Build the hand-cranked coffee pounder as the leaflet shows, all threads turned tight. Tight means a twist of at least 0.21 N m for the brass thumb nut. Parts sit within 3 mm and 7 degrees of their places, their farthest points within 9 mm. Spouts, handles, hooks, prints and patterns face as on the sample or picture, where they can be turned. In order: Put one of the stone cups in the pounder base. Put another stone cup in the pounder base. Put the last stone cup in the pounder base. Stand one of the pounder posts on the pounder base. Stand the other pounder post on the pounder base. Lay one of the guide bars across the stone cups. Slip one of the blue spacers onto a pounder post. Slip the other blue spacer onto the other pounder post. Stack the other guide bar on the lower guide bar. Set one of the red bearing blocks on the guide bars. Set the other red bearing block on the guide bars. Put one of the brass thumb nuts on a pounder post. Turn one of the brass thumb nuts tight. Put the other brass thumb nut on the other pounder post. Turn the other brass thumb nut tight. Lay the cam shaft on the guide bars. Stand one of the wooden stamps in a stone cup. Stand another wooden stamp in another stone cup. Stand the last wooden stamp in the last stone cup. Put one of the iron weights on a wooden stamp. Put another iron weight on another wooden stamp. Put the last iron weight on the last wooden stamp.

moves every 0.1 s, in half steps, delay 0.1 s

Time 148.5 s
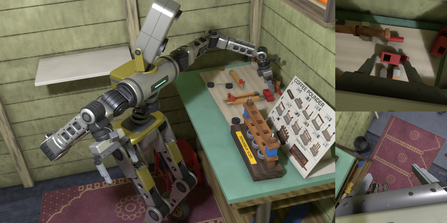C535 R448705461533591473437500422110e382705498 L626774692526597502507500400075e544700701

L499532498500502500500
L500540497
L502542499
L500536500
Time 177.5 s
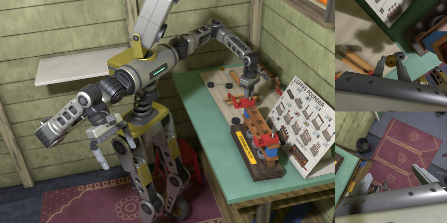C535 R448690461533591473437500422110e382690498 L585754637499600497431497428031e548684698

L465400474498470504500
L467416467498466504500
L473440458499458506500
L478464451501452504500
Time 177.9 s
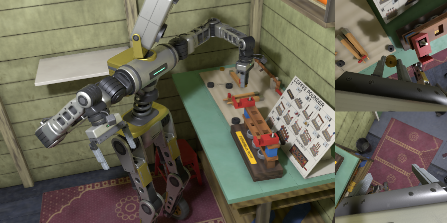C535 R448690461533591473437500422110e382690498 L577732632498600495449495414031e547683699

L481484449501448504500
L485494448502444503500
Re499500498 L499494450504442502500e538490458
L513492452504442502500
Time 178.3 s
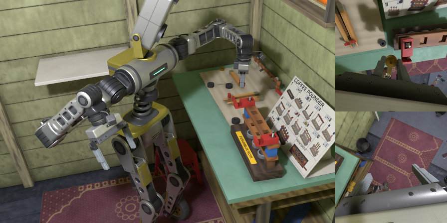C535 R448690461533591473437500422110e382690498 L573727621497600495486495401031e554682692

L526488455504446499500
L531492458506452498500
L530502470505462496500
L523514480502474496500
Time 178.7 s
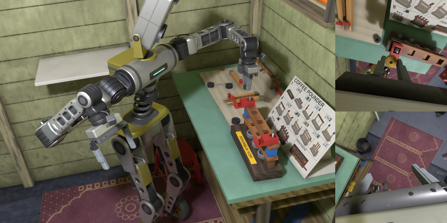C535 R448690461533591473437500422110e382690498 L577725612498600498523498403031e562680681

L511524491500486497500
L503528498
L500524500
L500516500
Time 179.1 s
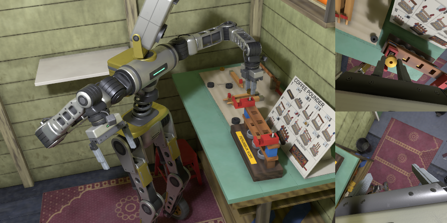C535 R448690461533591473437500422110e382690498 L581730608500600499539499408031e564681678

hold
hold
hold
L500502500
L500508500501500502500
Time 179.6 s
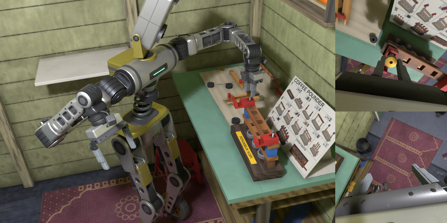C535 R448690461533591473437500422110e382690498 L581732608500600499539499408031e564681678

L500512500
L500516500
L500518500
L500518500
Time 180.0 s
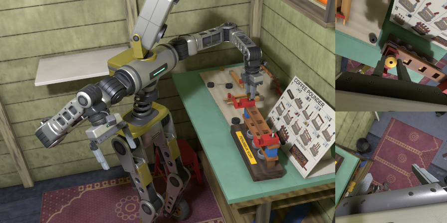C535 R448690461533591473437500422110e382690498 L581735608500600500539500408031e564682678

L500512500
L500508500
L498504501
hold
R500500500
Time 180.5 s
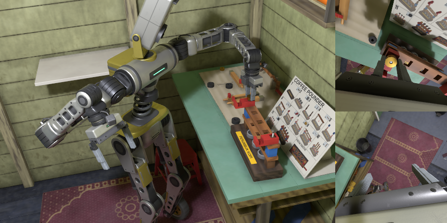C535 R448690461533591473437500422110e382690498 L581737608500600500539500408031e564682678

hold
L500504500502508499500
L500504500502546499500
L500504500500588500500
L500504500500606500500e499498498
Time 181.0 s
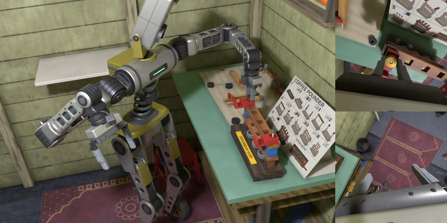C535 R448690461533591473437500422110e382690498 L581737608500600500525500403031e565683678

L498504501500610500500
L498504501500612500500
L500504500500612500500
L501504502500612500500
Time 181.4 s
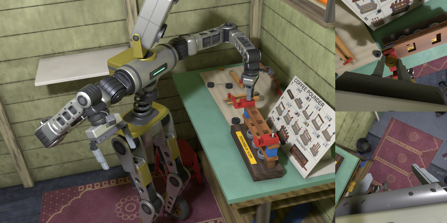C535 R448690461533591473437500422110e382690498 L581737608501600500446500416031e564683678

L501504502500610500500e500496500
L501504502502610499500
L500504500502610499500
L501504502500610500500
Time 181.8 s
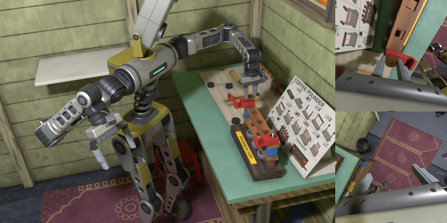C535 R448690461533591473437500422110e382689498 L581737608500600500404500473031e564682678

L501504502500610500500
L501504502500610500500
Re499500498 L500504500502610499500e502496499
L500504500502610499500
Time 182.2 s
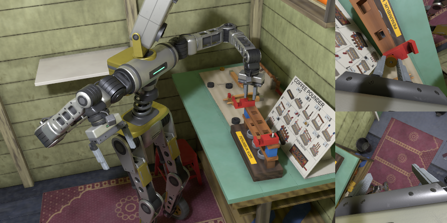C535 R448690461533591473437500422110e382689498 L581737608500600499422500562031e564683678

L500504500500610500500
L500504500500610500500
L500504500500610500500
L500504500500610500500
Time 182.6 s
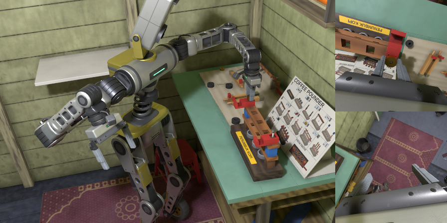C535 R448690461533591473437500422110e382689498 L581738608500600500494500600031e564683678

L500504500500610500500e499496498
L500504500500610500500
L500504500500602500500
L500504500500564500500
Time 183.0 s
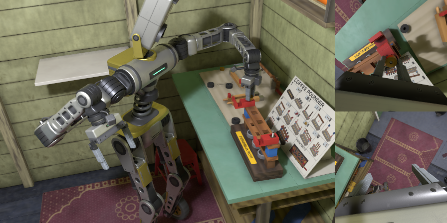C535 R448690461533591473437500422110e382689498 L581738608500600500570500572031e564682678

hold
L500504500500504500500
hold
hold
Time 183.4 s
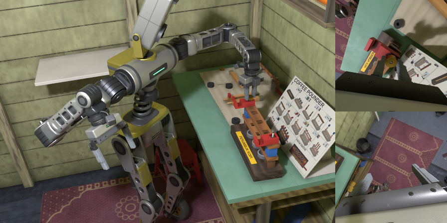C535 R448690461533591473437500422110e382689498 L581738608500600500587500549031e564683678

L500500500500500500500
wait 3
L500500500500500500510
L500500500500500500508
hold
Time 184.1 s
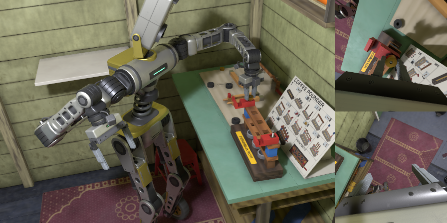C535 R448690461533591473437500422110e382689498 L581738608500600500588500548033e564683678

hold
L500500500500496500500
L500502500500460500500
L502504499500416500500
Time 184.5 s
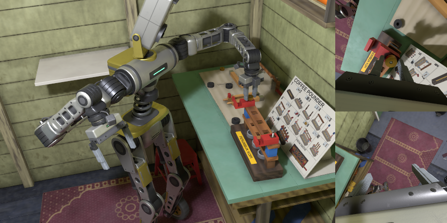C535 R448690461533591473437500422110e382689498 L581738608500600500587500549039e564683678

L502502499500392500500
L500500500500388500500
L500500500500388500500
L500500500498388501500e500496503
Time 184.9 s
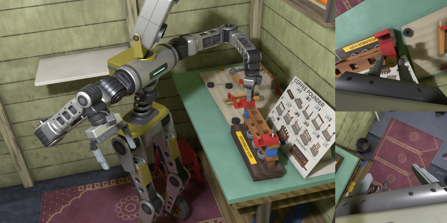C535 R448690461533591473437500422110e382689498 L581738608500600500541500591039e564683678

L500500500500388500500
L501500502500388500500
L500500500500388500500
L500500500500386500500
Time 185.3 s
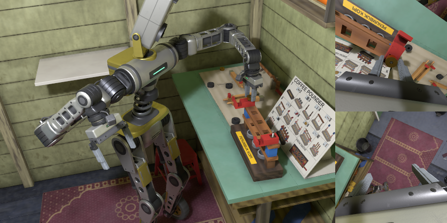C535 R448690461533591473437500422110e382689498 L581738608500600500449500586039e564683678

L500500500500386500500e501496502
L500500500500388500500
L500500500500388500500
L500500500500388500500
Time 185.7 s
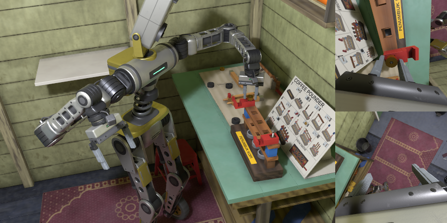C535 R448690461533591473437500422110e382689498 L581738608500600500404500528039e564683678

L500500500500388500500
L500500500500388500500
L500500500500388500500e503494500
L500500500500388500500
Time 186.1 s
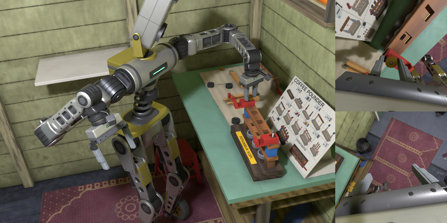C535 R448690461533591473437500422110e382689498 L581738608500600500422500437039e564684678

L500498500500388500500
L498500501500388500500
L498500501500386500500
L500500500500386500500
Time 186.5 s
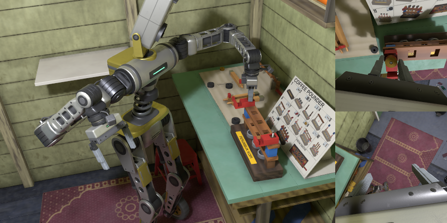C535 R448690461533591473437500422110e382689498 L581738608500600500496500400039e564683678

L502500499500388500500e503496498
L500500500501388502500
L500498500501388502500
L500500500500390500500
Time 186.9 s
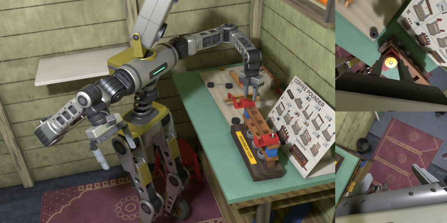C535 R448690461533591473437500422110e382689498 L581738608500600500573500432039e564683678

L500500500500426500500
L500500500500472500500
hold
L500500500500500500500
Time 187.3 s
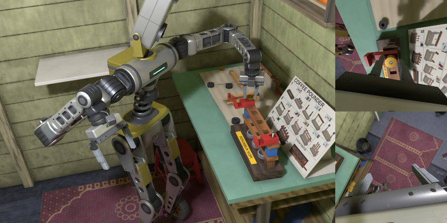C535 R448690461533591473437500422110e382689498 L581738608500600500598500480039e564683678

hold
L500500500500500500489
hold
L500500500500504500500
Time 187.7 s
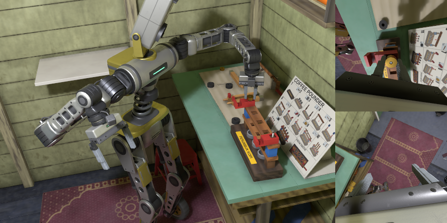C535 R448690461533591473437500422110e382689498 L581738608500600500598500480030e564683678

L500500500500540500500
Re502500499 L500500500500584500500e500494500
L500500500500606500500
L500500500500612500500
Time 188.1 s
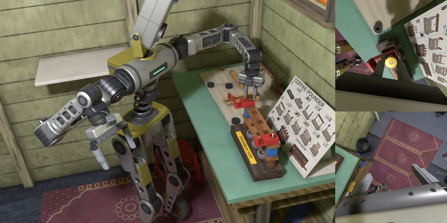C535 R448690461533591473437500422110e382689498 L581738608500600500581500442031e564683678

L500500500500612500500
L500500500500612500500
L500500500500612500500
L500500500500612500500e501496502
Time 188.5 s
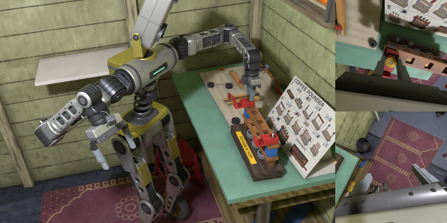C535 R448690461533591473437500422110e382689498 L581738608500600500510500400031e565683678

L500500500500614500500
L498500501500614500500
L498500501500612500500
L500500500500612500500
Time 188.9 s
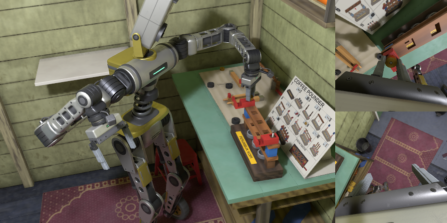C535 R448690461533591473437500422110e382689498 L581738608500600500431500428031e564683678

L501500502500612500500
L501500502500612500500e501496502
L501500502500612500500
L500500500500612500500
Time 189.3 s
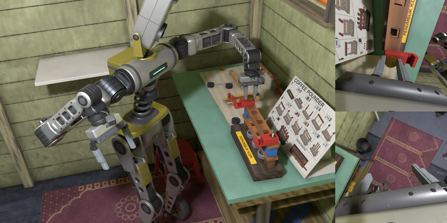C535 R448690461533591473437500422110e382689498 L581738608500600500400500505031e564683678

L500500500500612500500
L500500500502614499500
Re502500499 L501500502500614500500e500494500
L501500502500612500500
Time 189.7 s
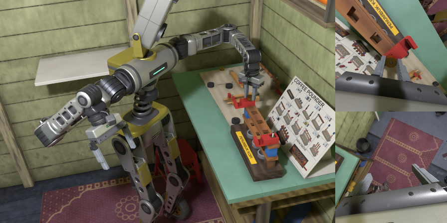C535 R448690461533591473437500422110e382689498 L581738608500600500438500579031e564684678

L500500500500612500500
L500500500500612500500
L500500500500612500500
L500500500500614500500
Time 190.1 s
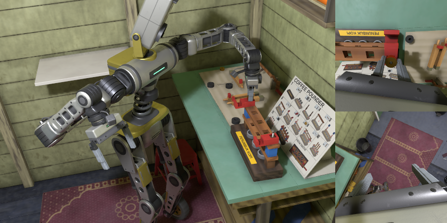C535 R448690461533591473437500422110e382689498 L581738608500600499518501598031e564683678

L500500500500614500500
Re502500499 L500500500500610500500e502494499
L500500500500574500500
L499500498500528500500
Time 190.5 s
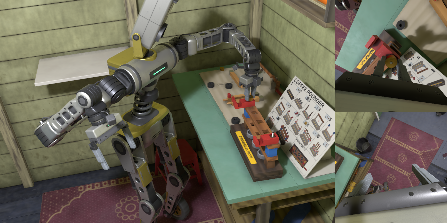C535 R448690461533591473437500422110e382689498 L581738608499600500584501554031e564683678

hold
hold
hold
L500500500500500500508
hold
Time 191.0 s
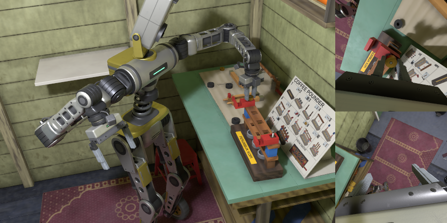C535 R448690461533591473437500422110e382689498 L581738608500600500587501549031e564683678

hold
hold
L500500500500498500500
L500500500500462500500
L500500500500416500500
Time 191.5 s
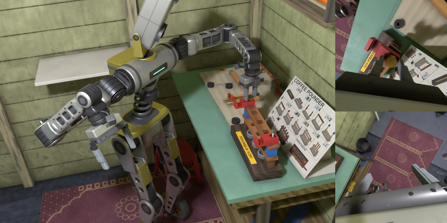C535 R448690461533591473437500422110e382689498 L581738608500600500587501550039e564683678

L500500500500394500500
L500500500500388500500
L500502500500388500500
Re502500499 L500502500500388500500e500496500
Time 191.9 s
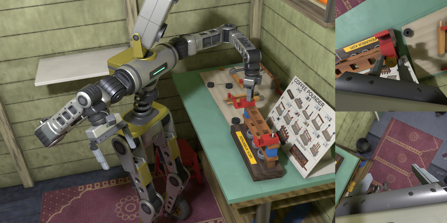C535 R448690461533591473437500422110e382689498 L581738608500600499542501591039e564683678

L500500500500388500500
L500498500500388500500
L500500500500388500500
L502500499500386500500
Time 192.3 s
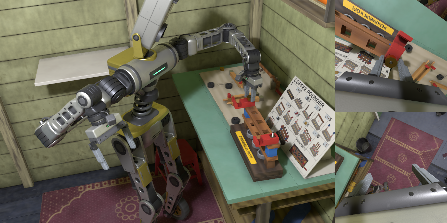C535 R448690461533591473437500422110e382689498 L581738608500600500449500586039e564683678

L500500500500386500500
Re502500499 L500500500500388500500e500494500
L500500500500388500500
L500500500500388500500
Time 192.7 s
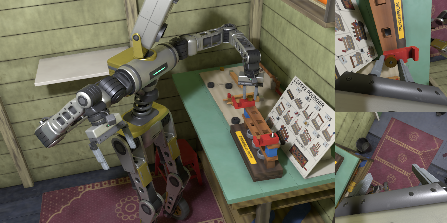C535 R448690461533591473437500422110e382689498 L581738608500600500402500518039e564683678

L500500500500388500500
L501500502500388500500
L500500500500388500500
L500500500500388500500e501496502
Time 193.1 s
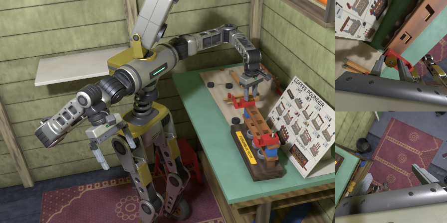C535 R448690461533591473437500422110e382689498 L581738608500600500422500438039e564683678

L500500500500388500500
L500500500500388500500
L500500500500388500500
L500500500500388500500
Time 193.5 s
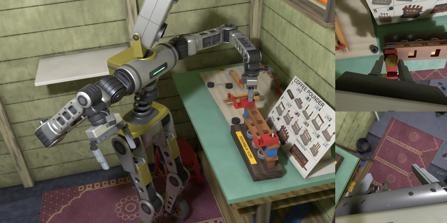C535 R448690461533591473437500422110e382689498 L581738608500600500496500400039e564683678

L500500500500386500500e503496500
L500500500500386500500
L500500500500388500500
L500500500500392500500
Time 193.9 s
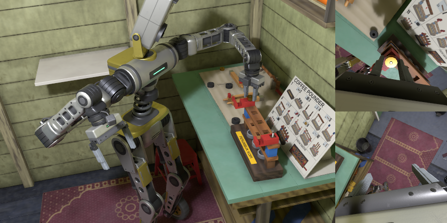C535 R448690461533591473437500422110e382689498 L581738608500600500565500424039e564683678

L500500500500426500500
hold
L500500500500494500500
hold
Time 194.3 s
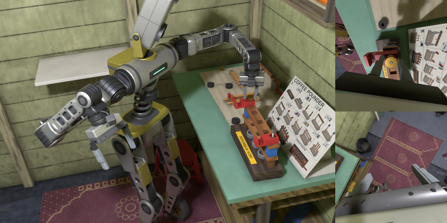C535 R448690461533591473437500422110e382689498 L581738608500600500598500479039e564683678

hold
L500500500500502500489
hold
L500500500500504500500
